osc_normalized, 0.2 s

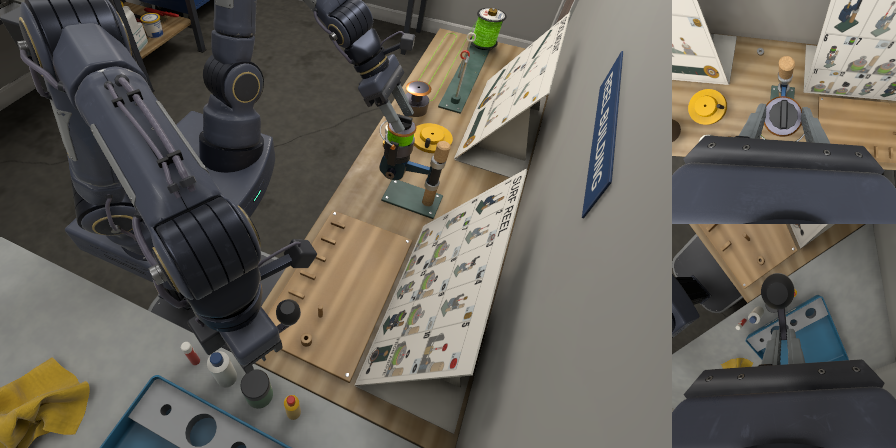R 448 -351 285, 0 1 -100, 89 -45 0, 9. L 462 246 225, 60 -1 -80, -1 -100 0, 50. Base. Camera 624 -494 802, -24 57 -79, 91 41 2

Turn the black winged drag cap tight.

[-0.002, -0.002, 0.000, 0.000, 0.000, 0.000, 1.00, -0.003, 0.000, -0.002, 0.001, 0.121, 0.001, 0.09, 0.000, 0.000, 0.000]
